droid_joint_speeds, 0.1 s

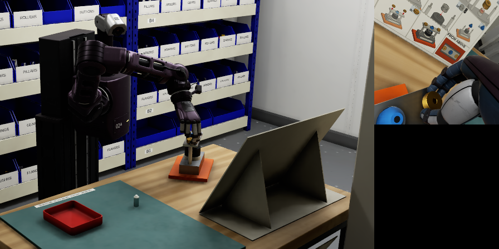R joints 151 38 -143 112 92 -73 96, 488 -229 124, -1 0 -100, 77 -64 -1, 20, tips 13 22 104, 20 55 105, 5 55 106, -9 34 55, -18 33 50. Torso joints 501. Base. Camera 1176 -1876 759, -37 87 -31, 91 40 4

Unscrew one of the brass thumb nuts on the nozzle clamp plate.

[-0.49, 1.03, 0.89, 0.04, -0.13, 0.37, -2.27, 0.94, 0.002, 0.009, -0.003, 0.000, 0.000, 0.000, 0.000, 0.000, 0.000, 0.000, 0.000, -0.014, 0.000, 0.000, 0.000, 0.003, 0.000, 0.000, 0.00]
